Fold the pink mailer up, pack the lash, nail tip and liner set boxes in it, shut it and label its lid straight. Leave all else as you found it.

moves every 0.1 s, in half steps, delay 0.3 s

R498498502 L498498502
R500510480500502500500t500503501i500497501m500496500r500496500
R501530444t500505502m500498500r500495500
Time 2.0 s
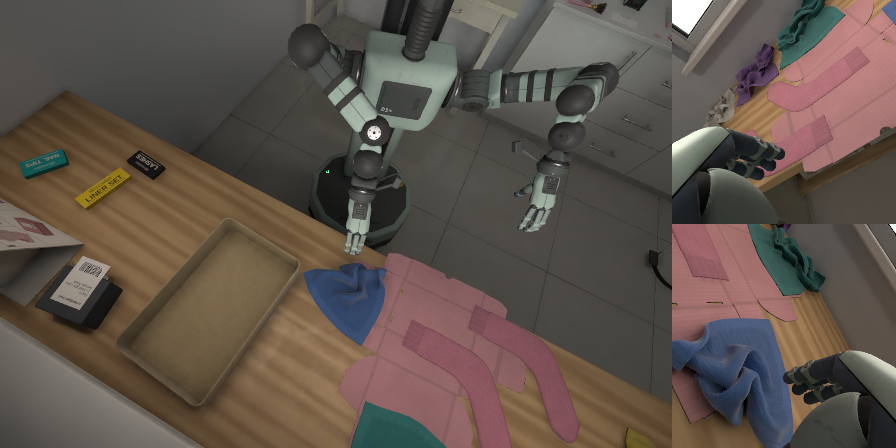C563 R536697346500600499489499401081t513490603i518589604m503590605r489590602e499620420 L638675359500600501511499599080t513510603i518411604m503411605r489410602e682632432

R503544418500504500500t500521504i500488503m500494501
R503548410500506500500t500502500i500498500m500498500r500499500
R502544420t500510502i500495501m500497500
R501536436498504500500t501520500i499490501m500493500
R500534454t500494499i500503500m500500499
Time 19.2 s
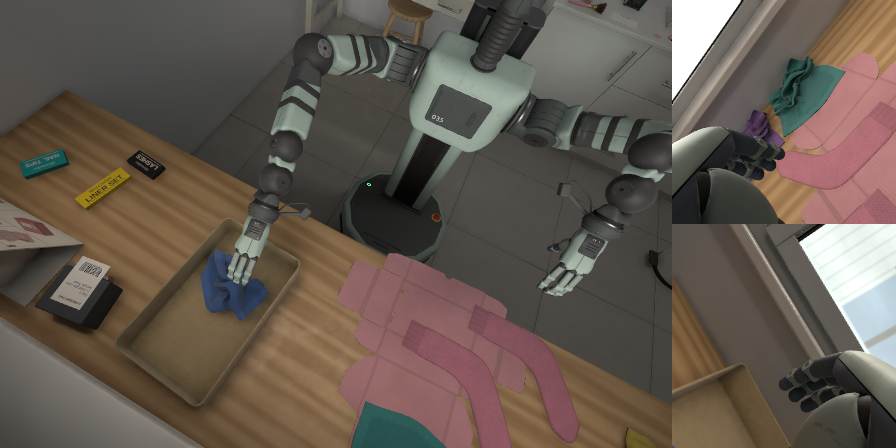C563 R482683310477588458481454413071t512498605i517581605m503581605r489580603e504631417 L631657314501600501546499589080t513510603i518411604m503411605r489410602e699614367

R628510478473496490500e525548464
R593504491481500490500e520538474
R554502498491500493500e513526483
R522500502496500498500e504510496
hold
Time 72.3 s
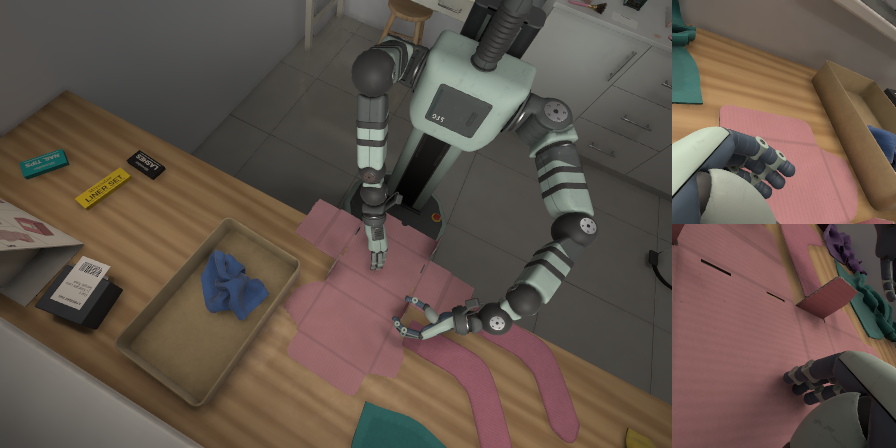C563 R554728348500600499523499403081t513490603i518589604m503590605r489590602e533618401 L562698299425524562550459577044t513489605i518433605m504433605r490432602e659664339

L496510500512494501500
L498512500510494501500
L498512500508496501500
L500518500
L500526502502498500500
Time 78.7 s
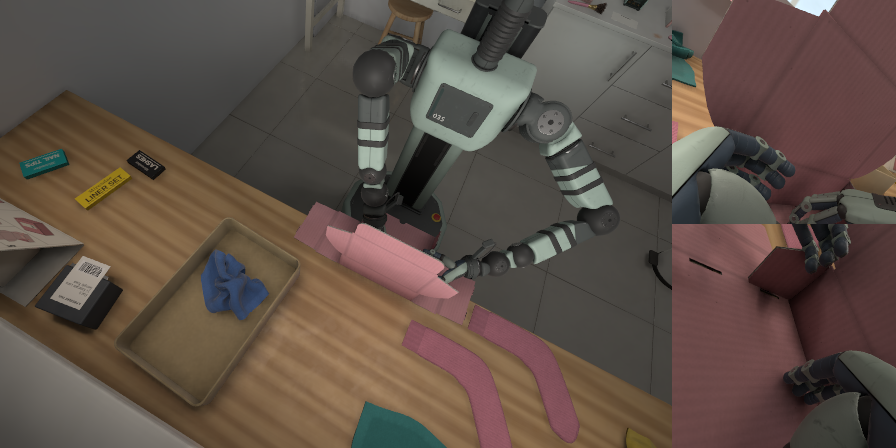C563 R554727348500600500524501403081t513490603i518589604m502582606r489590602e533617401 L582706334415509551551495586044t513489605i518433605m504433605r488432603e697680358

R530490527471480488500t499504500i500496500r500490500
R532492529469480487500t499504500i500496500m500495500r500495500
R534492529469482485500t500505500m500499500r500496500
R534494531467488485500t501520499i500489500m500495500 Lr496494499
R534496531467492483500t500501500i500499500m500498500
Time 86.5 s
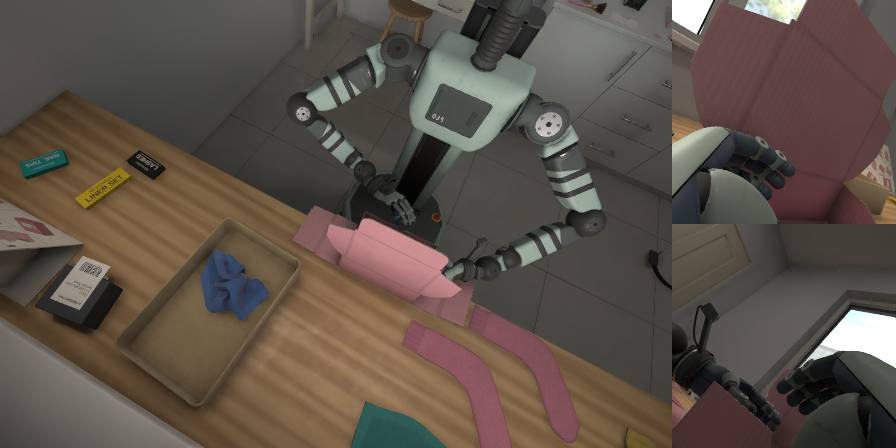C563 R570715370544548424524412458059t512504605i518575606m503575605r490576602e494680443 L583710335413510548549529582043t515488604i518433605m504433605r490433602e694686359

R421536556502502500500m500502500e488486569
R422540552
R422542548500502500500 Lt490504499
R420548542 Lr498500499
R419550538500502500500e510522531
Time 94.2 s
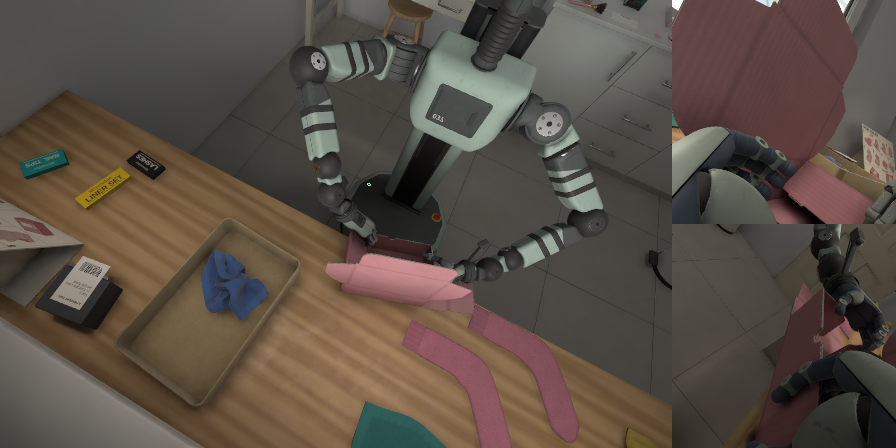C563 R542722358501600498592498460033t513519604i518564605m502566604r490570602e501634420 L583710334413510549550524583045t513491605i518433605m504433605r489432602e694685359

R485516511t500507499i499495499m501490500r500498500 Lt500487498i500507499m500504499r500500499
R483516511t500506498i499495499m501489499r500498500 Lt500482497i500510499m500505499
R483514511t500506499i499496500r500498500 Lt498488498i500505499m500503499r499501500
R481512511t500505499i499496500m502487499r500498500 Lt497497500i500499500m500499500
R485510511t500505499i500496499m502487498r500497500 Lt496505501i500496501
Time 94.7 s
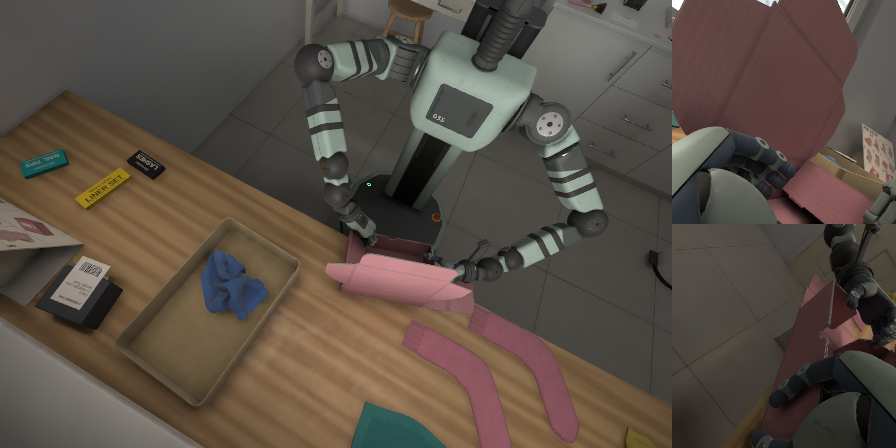C563 R541721358495600500591505460023t513527602i518558604m502566605r490569602e502632419 L583710334413510549550524583036t516484604i518437605m504435605r491430602e694686359

R485508511t500505499i500495499m502486498 Lt496507501i500495501
R487508511t501506498i500495498r500497500 Lt496507501m500498501
Rt501506498i499495499m502485497r500497500 Lt496506500i500497500
Rt501506498i499496499m502485497r500497499 Lt496505500
R493508507t500505498i499496499r500497499 Lt496504500i500498500m500499500
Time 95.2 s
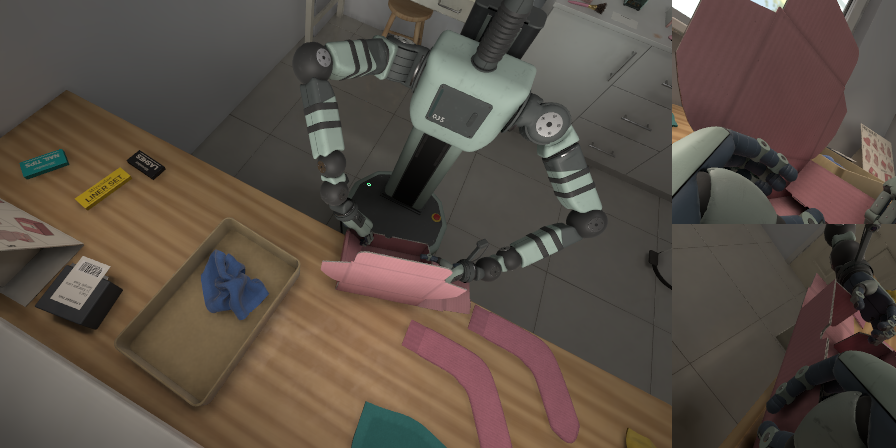C563 R539721359494600501591506460010t514535601i518552603m502563606r489565602e501631421 L582710334413510549550525583032t517480604i518437605m504435605r491431602e694686359

Rt500505498i500496499m502484496r500497499 Lt496504500
Rt501506498i500495499m502484496
Rt500502499i500497499m502485496
Rt500494503i499502501m501488497r500500501
Rt499488505i499505502m501489498r500501501
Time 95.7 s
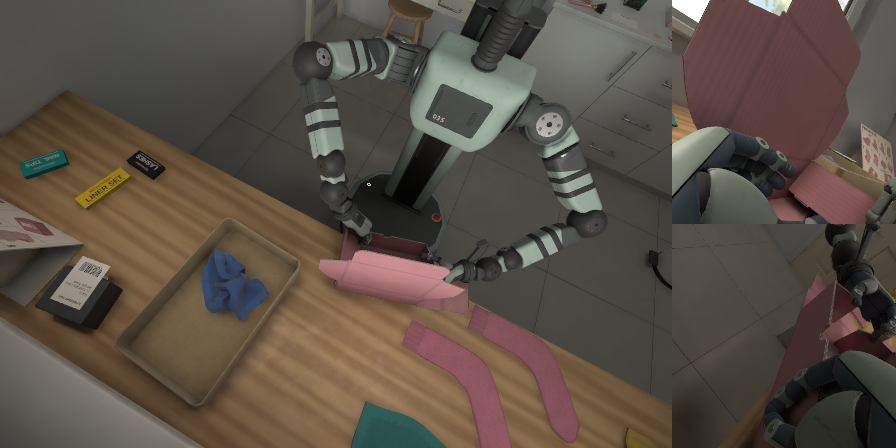C563 R539721359494600501591506460002t514540599i518548603m502561606r489561601e501631421 L582710334413510549550524583038t517484604i518434605m504433605r491431602e694686359

Rt499489504
Rt500504498i500497499m502486496r500498500 Lt496503500i500499500
Rt503523488i499486494m502480494r500496499
Rt503525488i499485494r500496499
Rt502516492i499491496m502482494r500496499
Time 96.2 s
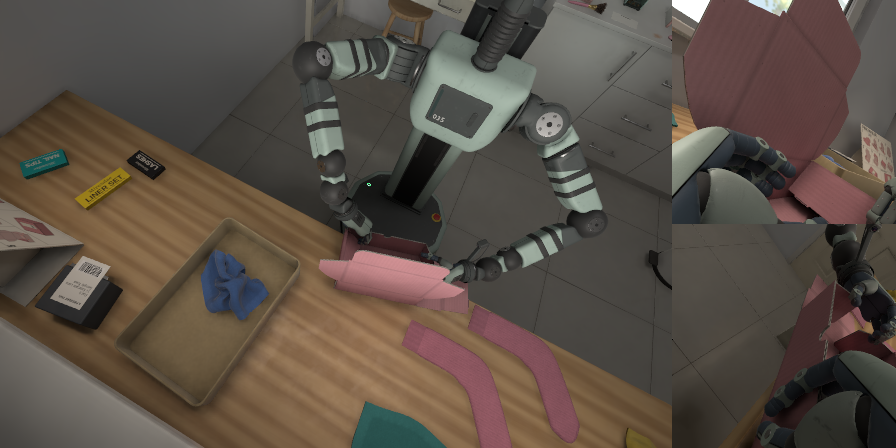C563 R539721359494600501591506460013t513531603i518552605m502560607r489561602e501631421 L583710334413510549550524583039t517485604i518434605m504433605r491432602e694686359

Rt502507497i500493497m502484494
R493506507506502500500t504514492i499487494m503481493r500497500
R499500508t503510495i499490496m502482494r500498500
R509492509t503508496i499491497m502484495
R517492513t502505498i500493498m502486495r500499500
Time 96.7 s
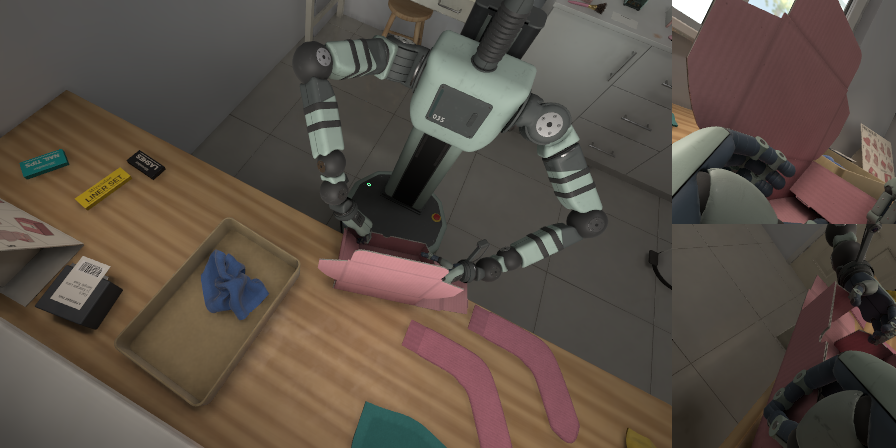C563 R539721359494600501591506460000t513543599i518547603m501557607r489557601e501631421 L583710334413510549550524583041t517486604i518433605m504433605r491431602e694686359

R518494520t502507497i500492497m503486495r500499500
R520498522t502509496i500490496
R520500522t502510495r500498500
R522500522m502486494
R522500522t500505498i499493497m502488495r500499500
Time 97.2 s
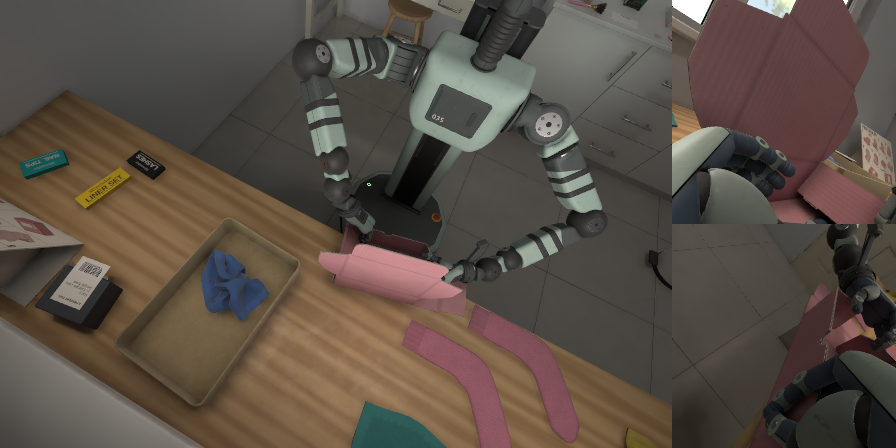C563 R542720362494600502591507459000t514542600i517547604m502553607r489554601e501629422 L582710334413510549550525583040t517486604i518433605m504433605r492432602e694686359

R522500522t499500501i499496499m502490497
R524500520t498494503i499499500m502492498r500501501e498504500
R524500520m502492497
R520500520t497498501i500497499m502492497
R513500515i500497499r500499500
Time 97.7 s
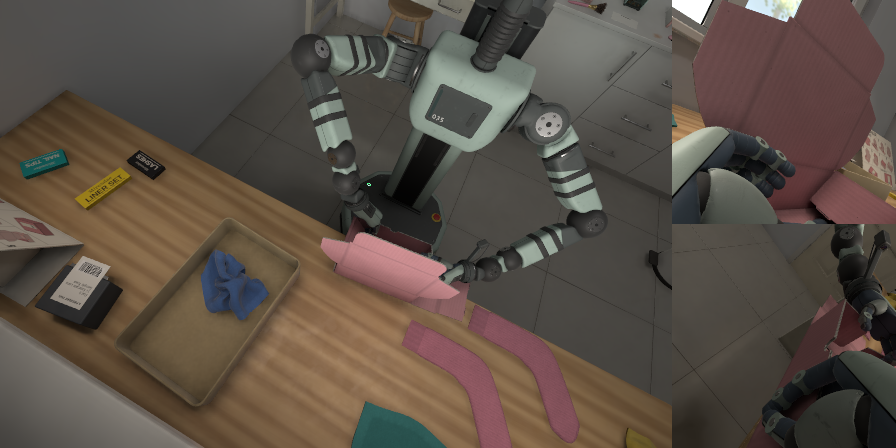C563 R547720367493600501590507458000t516540601i518548605m502551607r489553601e500629423 L582710334413510549550525583040t516486604i518433605m504433605r492432602e694686359

hold
Rt495499500i500498500
Rt495498500i500499500
R502498504504496496500t495497501m501493497
R504494502501498490500t494495501i500502500m502496497r500501500
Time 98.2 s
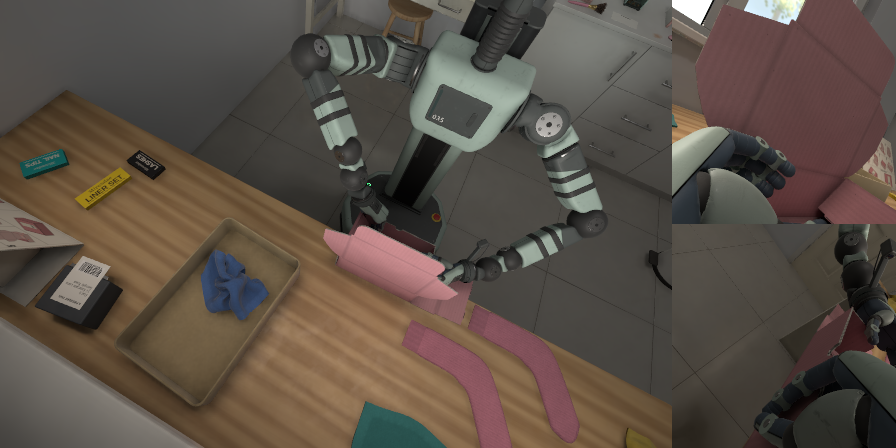C563 R551720369493600501590507457000t518536603i518547605m502550608r489553602e500629424 L582710334413510549550525583040t516486604i518433605m504433605r492432602e694686359

R504488500497498484500t494491502i500505501m502501498
R504486498495498482500t494489501i500507500m501506498r500502500
R504486496496500480500t494494501i500501500m501500498r500497500
R502486498494500477500t493491501i500502500m501504499r500499500
R500484500492498477500t493488500i500505500m501508500r500503500
R496484502492498477500t492483500i500509500m501514500r500508500
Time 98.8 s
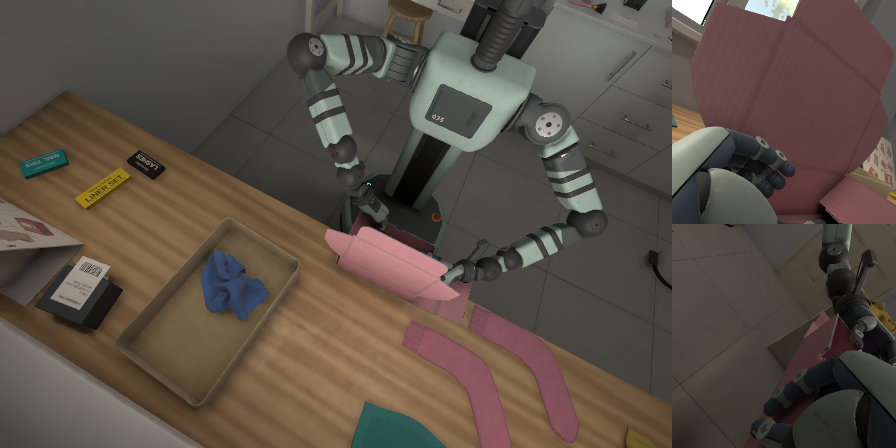C563 R552718368503600497589496455008t517530604i518552605m502550605r489554602e497631427 L582710334413510549550525583040t516486604i518433605m504433605r492432602e694686359

R496484504492498477500t492482499i500509500m501516500r500509500
R494486504490498477500t492484499m502515500
R494486504490496477500t493491499i499500500m503508501r500501500
R492488505492496477500t494493499i500502500m504507501r500503500
R490488505492498479500t495491499i500505500m504508500r501506500
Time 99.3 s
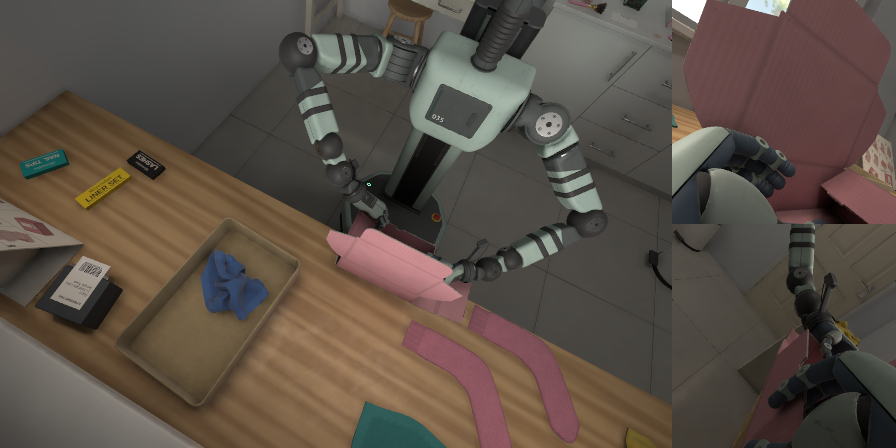C563 R552714368522597488586475456035t512514604i518561605m502563604r489561602e492637435 L582710334413510549550525583040t516486604i518433605m504433605r492432602e694686359

R489488507491498481500t496489498i500508500m505510499r501509500 L500518502
R489488507489498481500t497493499i500505500m504506499 L500520502
R489490507491498483500t497493499i500506500m503506499r501508499
R490490505493498483500t498491499i500507500m503507499r500509499 L500522500
R488492505493498487500t499491499i500508500m500505500r500510499
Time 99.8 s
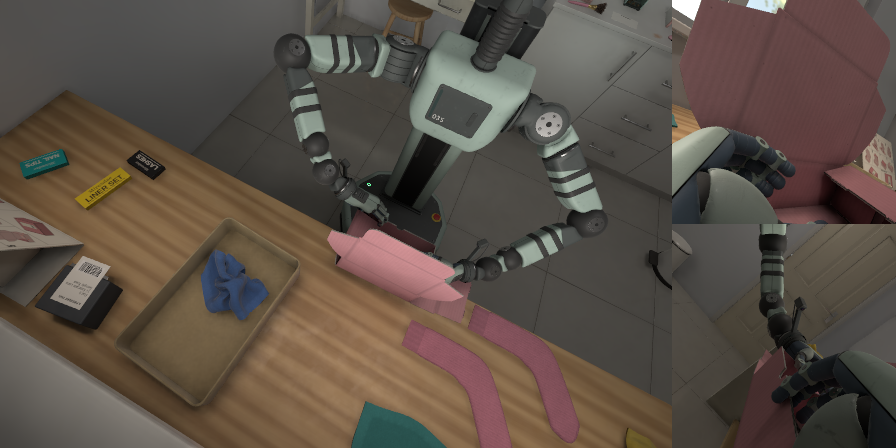C563 R550711369539590481580456460054t510505603i518567605m505574604r490570602e489643442 L582710335413510549550525583042t518487604i518433605m504433605r492432602e694686359

R488496503493500489500t500495500m497500501r499503500
R490498505495500490500t502502501m496496501r499499501
R490498503497500492500t503503502i500505500m497499501r500500501
R492498503496500494500t503500502i500507500m499504501r500505501
R494498504498500496500r500505500
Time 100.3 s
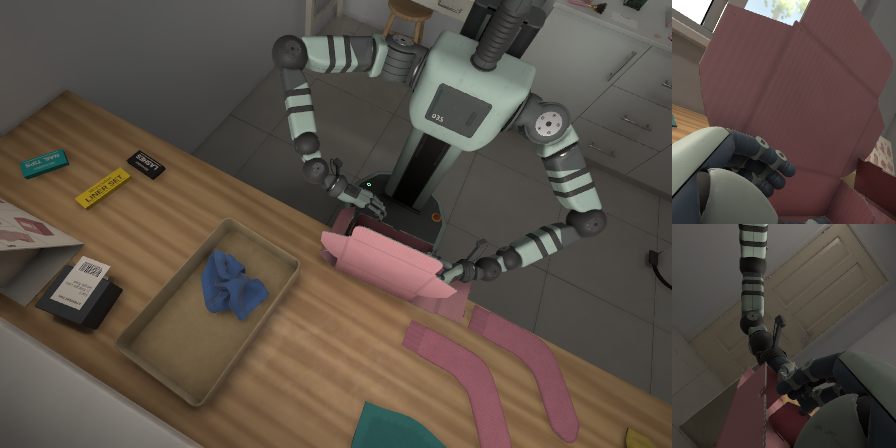C563 R548709370550583476575445463069t509495603i518575605m505578605r489579602e487647446 L582710335413510549550525583040t518486604i518433605m504433605r492432602e694686359

R494500504m500504500
R494500502500500498500t501500500
R494500502
R494500502
hold
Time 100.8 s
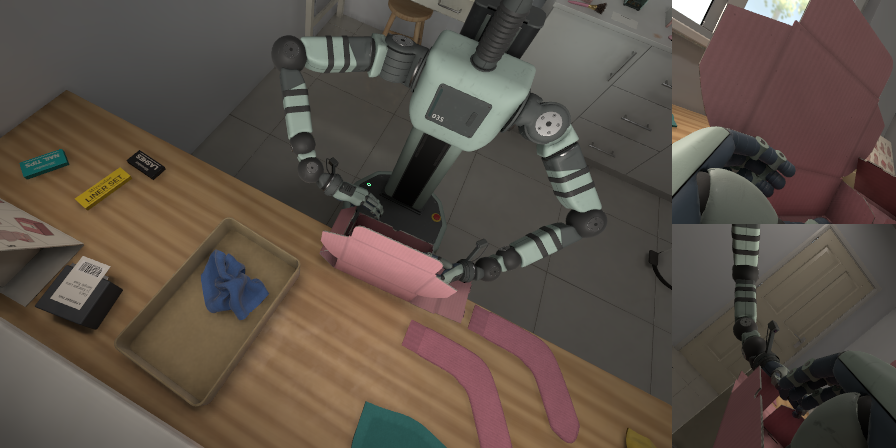C563 R546709371553581475572441464074t512496605i518582605m504583605r489583602e487648448 L582710335413510549550525583040t518486604i518433605m504433605r492433602e694686359

hold
R496496502
R479476508496496494500t500504500i500496500m500496500r500496500
R459456515493492487500t500505500i500495500m500495500r500495500
R436466523491494481500r500495500
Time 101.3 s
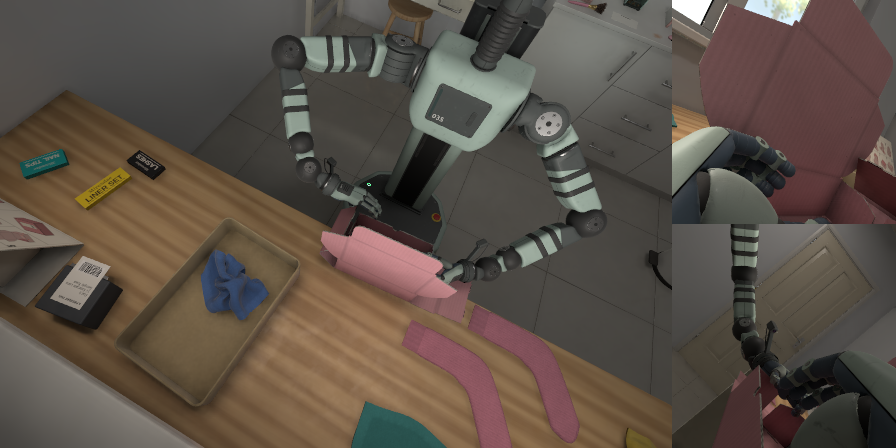C563 R544708372553581475572441464074t512496605i518582605m504583605r489583602e487648449 L582710335413510549550525583040t518486604i518433605m504433605r492433602e694686359

R422490524490496477500t500504500m500499500
R423510508490498475500t501518500i500490501m500494500
R433522483492498477500t500504500i500498500m500499500
R447530460491498481500t500498500i500501500m500499500
R460536449493498483500
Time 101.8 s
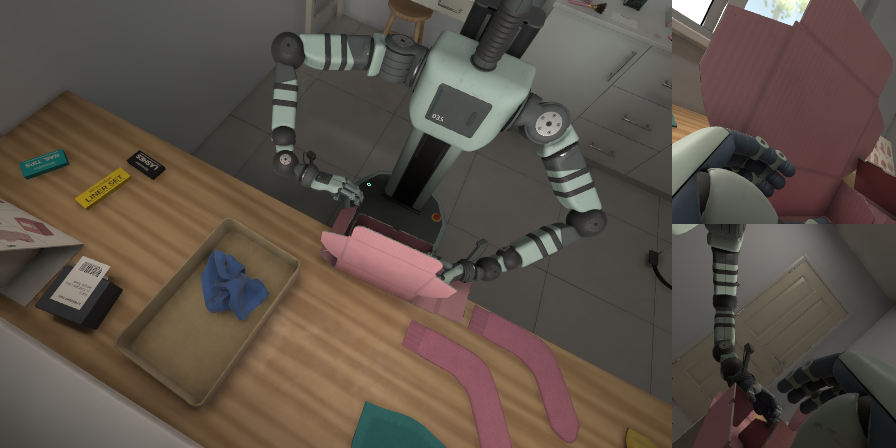C563 R528702376567568471562427473060t513504605i518576606m504578605r489578602e486655456 L582710335413511549550525583040t518486604i518433605m504433605r492433602e694686359

R484536455497498490500
R505530468498500496500t500499500i500500499m500499500r500499500
R520518478498500500500i500499500
R525512484500498502500
R529504486502498504500r500499500
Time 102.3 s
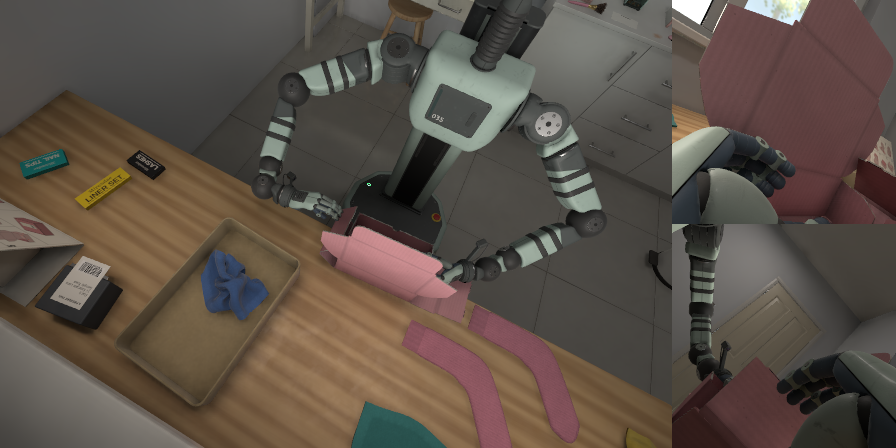C563 R520710365576558469553418478061t513503605i518576606m504576605r489577602e491674444 L582710335413510549550525583040t518486604i518433605m504433605r492433602e694686359

R531500486504498504500
R531496486504500506500
R531496484503500508500m499500500
R531498484505500514500
R533502485508500521500t500499500i500501500m499501500r500501500
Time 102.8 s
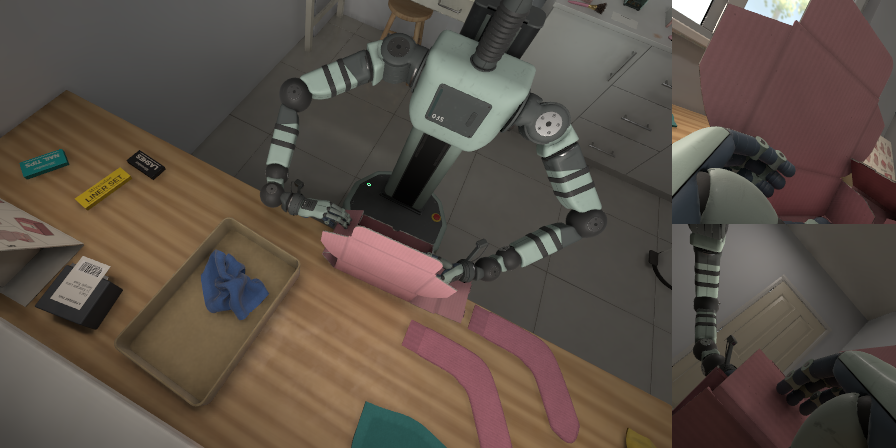C563 R527712362574561471556420477060t513503605i518575606m504576605r490576602e491672439 L582710335413510549550525583040t518486604i518433605m504433605r492433602e694686359

R531502486510500523500m500501500e497446484
R531504486510500525500m500501500
R529506486512500529500
R527510488514500531500t500498500m500498500r500498500
R523514490513500533500i500496500m500495500r500495500
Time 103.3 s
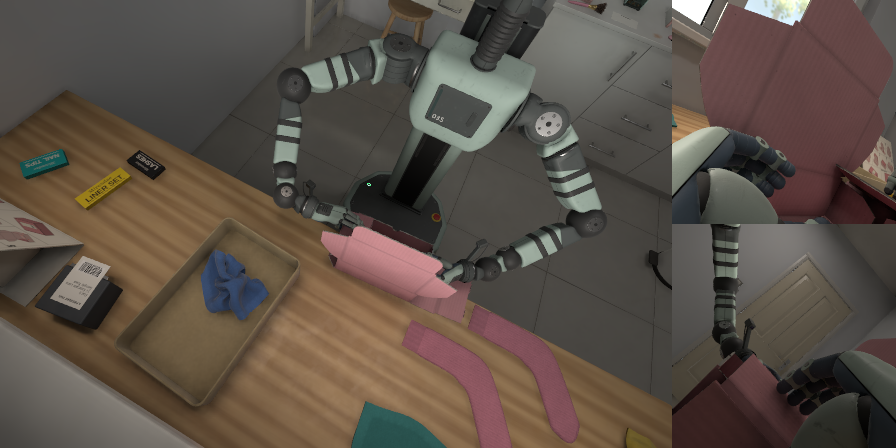C563 R535713358562575476569433472062t513502605i518576606m503577605r489577602e491659435 L582710335413510549550525583040t518486604i518433605m504433605r492433602e694686359

R519518491513500535500i500501500
R510522495513500535500t500507500i500497500m501499500r500496500
R504524500513500533500i500499500
R500522502512500529500t500508500i500497500m501500500r500498500
R500518502510500527500t500505500i500496500m500497500r500497500
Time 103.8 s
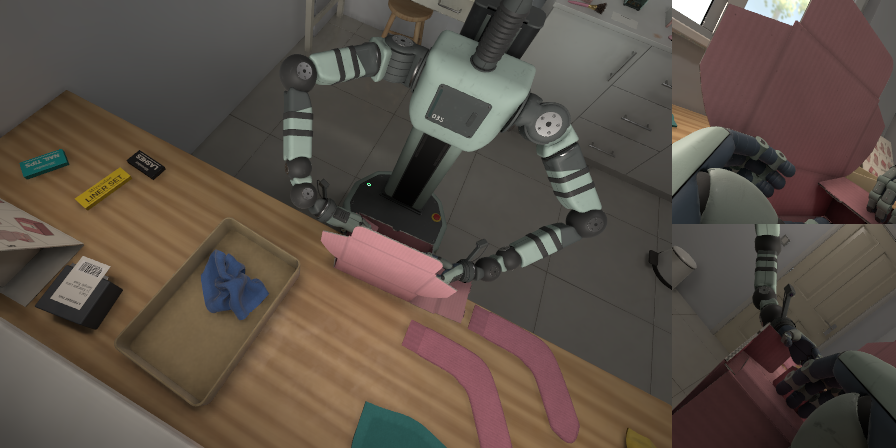C563 R540717356536592486585461465061t513501605i518575606m503573605r490572602e495643427 L582710335413510549550525583040t518486604i518433605m504433605r492433602e694686359

R500516502510500525500t500505500i500496500r500496500
R502512502510500523500t500505500i500495500m500496500r500496500
R502510500508500521500t500505500i500496500m500496500r500496500
R500508500508500521500t500505500i500495500m500496500r500496500e517482483
R498506502507500519500t500505499i500495500m500496500r500496500e515486485 Le497514508
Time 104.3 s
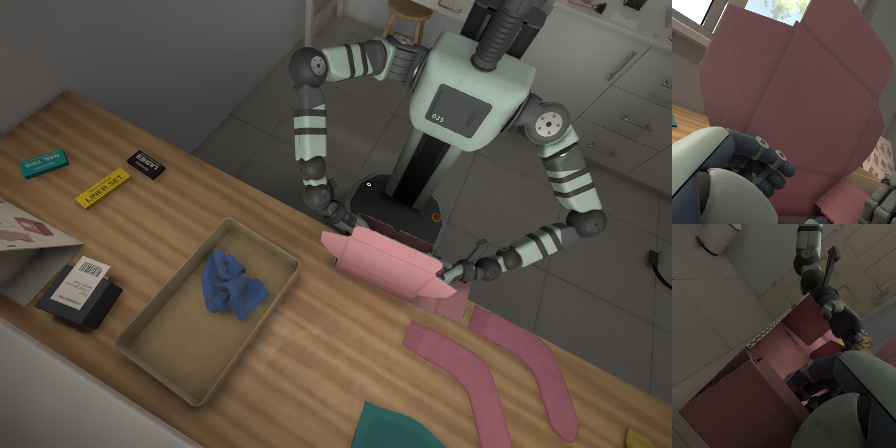C563 R539722357513599496592487463048t513510605i518571606m504571605r490568602e501634420 L582710334413510549550525583040t518486604i518433605m504433605r492433602e694686359

R498506502505498514500t500505499i500495500m500495500r500495500
R496504502505500510500t500505499i500495499m500495500r500495500
R496502502505500508500t501505499i500495499r500495500
R494502502503500508500t501506499i500494499m500496499r500496500
R494500502m500496500r500499500
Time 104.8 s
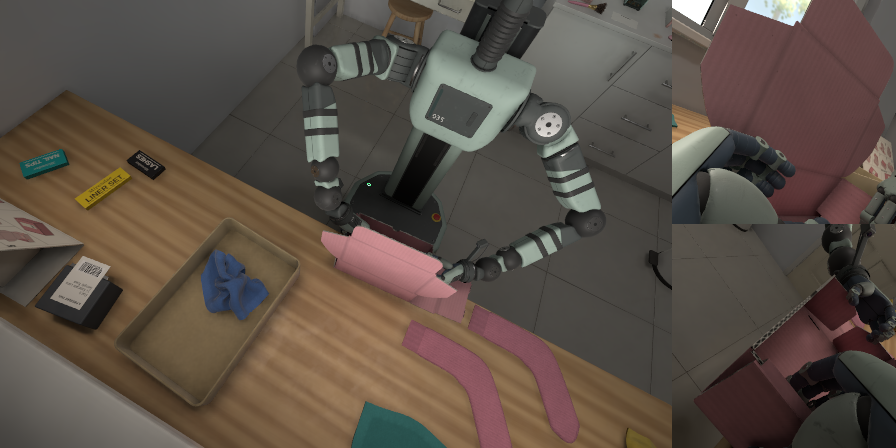C563 R538724357498600501593503463037t513516604i517565605m504565605r490562602e505630417 L582710334413510549550525583040t518486604i518433605m504433605r492433602e694687360

R494498502t500505500i500495500m500496500r500498500
R494496504t500505500i500495500m500496500r500498499
R492496503t500507499i500494499m500495499
R492496503t501508499i500492499m500494499r500498500
R494496502t501508498i500492499m500494499r500499500
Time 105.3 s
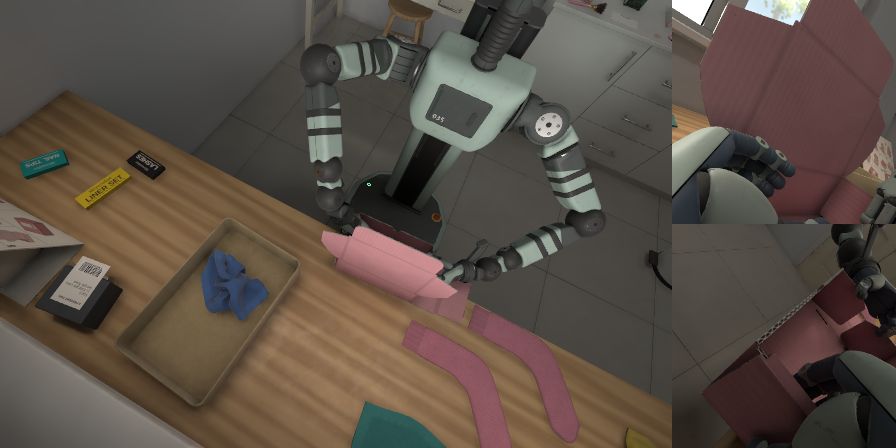C563 R537723358494600503593507463027t513522604i518561605m504561605r490559602e506629416 L582710334413510549550525583040t518486604i518433605m504433605r492433602e694687360

R494496502t501507498i500492499m500494499
R496496502t500508498i500492498m500495499r500498500
Rt500508498i500491498m500494499
Rt501509497i499490497m500494498
Rt501511496i499489497m500493498r500498500
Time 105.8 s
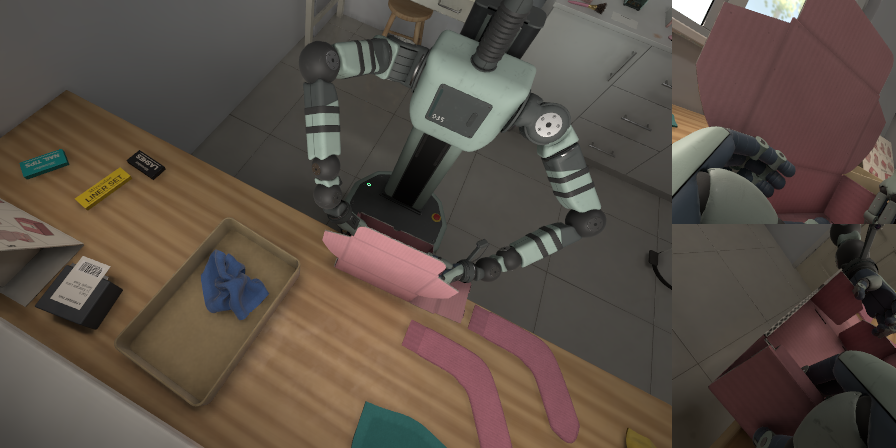C563 R536722358494600503593506463015t513529602i518556605m504556605r490557602e505628417 L582710334413510549550525583040t518486604i518433605m504433605r492433602e694687360

Rt501512496
Rt501512496i500490497m500494498r500498499
Rt502513495i500491497r500498499
Rt502514495i500491497m500495499
Rt502515494i499490497m500495499
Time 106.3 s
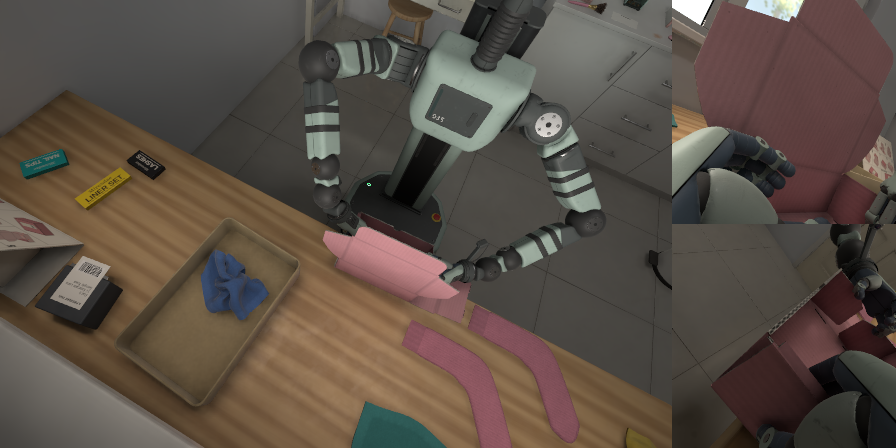C563 R535723359494600503593507463006t513532602i517551604m504551604r490555602e505628417 L582710334413510549550525583040t518486604i518433605m504433605r492433602e694687360

Rt501511496i500493498m500496499
R502502498t500503498i500498499m500499499
R500504494t500500499i500501500m500501500r500501500
R501504492500502502500t500499500
R503504492i500502500m500502500r500502500
R503504492496502502500t500501500i500502500m500502500r500502500
R499504490492502503500t499499499i500504500m500504500r500504500
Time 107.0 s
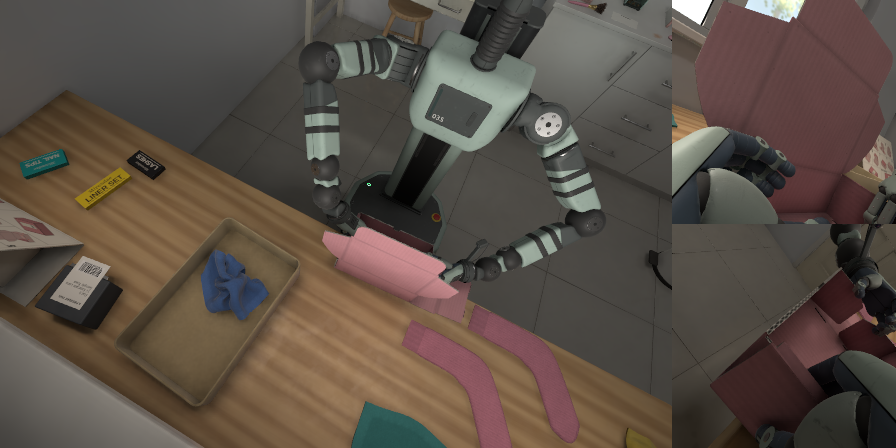C563 R535723358494600503592507462009t513530602i517551604m503551604r490554601e506628417 L582710334413510549550525583040t518486604i518433605m504433605r492433602e694687360

R495502486481502507500t499495500i500506501m500507501r500506501
R492500479475502510500t499492501i500506501m500507501
R492500479473502512500t499490501i500505501r500503501
R492500479471502512500t499494501i500503500m500503500
R489500481471504512500i500502500
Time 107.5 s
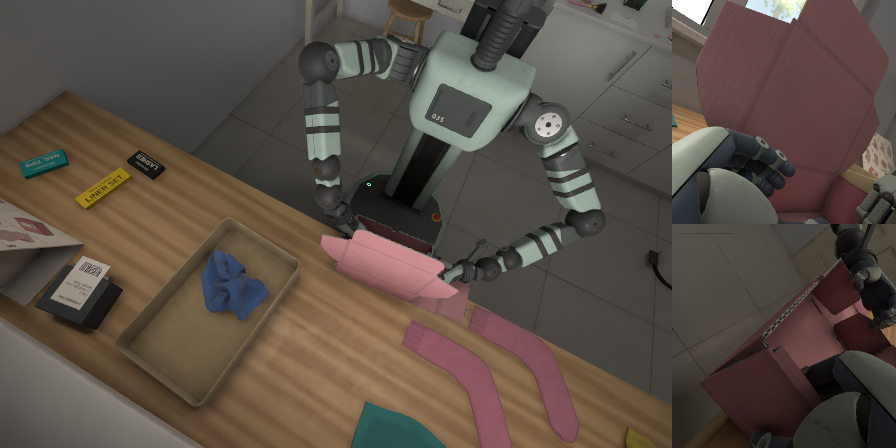C563 R534724354489599491591507460021t513524603i517557605m503557605r490560602e505628417 L582710334413510549550525583040t518486604i518433605m504433605r492433602e694687360

R490500479471504512500
R490500479471502512500
R491502481471502510500
R491502481473502510500
R493502483477502510500t500502500i500499500m500498500r500498500
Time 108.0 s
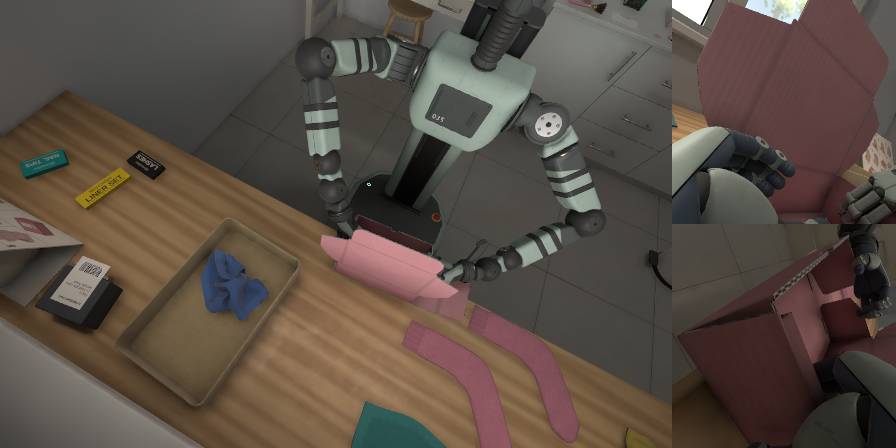C563 R531723347478591466590505456030t512518604i517560605m503560605r490561602e503628420 L582710334413510549550525583040t518486604i518433605m504433605r492432602e694687360

R495502488485502507500t500506500i500495500m500495500r500494500
Rt500509500i500492500m500492500r500491500
R500502498498500500500t500506500i500494500m500495500r500495500
R500502498498500500500t501512497i500494498m500497499r500495500
R500502498t500499500i500499500m500499500r500499500
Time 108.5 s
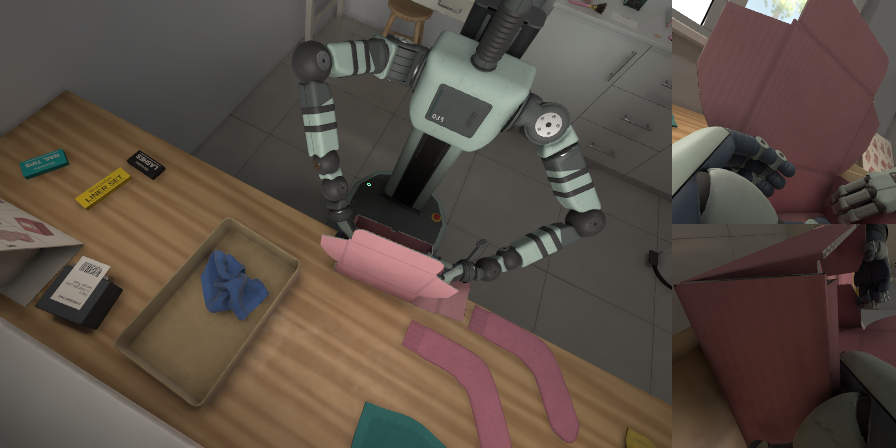C563 R529723343471583452589504454021t512522604i517556605m503556605r489556602e501631421 L582710334413510549550525583040t518486604i518433605m504433605r492432602e694687360

R500502498t500498500i500497500m500496500r500496500
R502504498t501509497i500496499m500497499
R502504500t503527488i499486494m500493497r500498500
R502508500t506539476i499479489m501489494r500498500
R504512498t506536478m501491496r500498500
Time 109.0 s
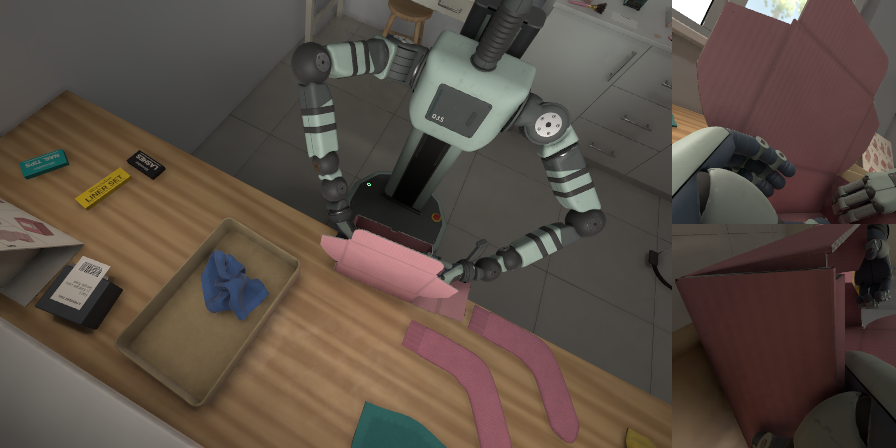C563 R529724343471582451589504454012t513526604i517550605m503551605r490550602e501632420 L582710334413510549550525583040t518486604i518433605m504433605r492432602e694687360

R504516498r501492497
R504524498e496522496
R504532498i499483492r501492497
R502538500t507534479i499485492r500495498
Rt506532482i499486494m500494498
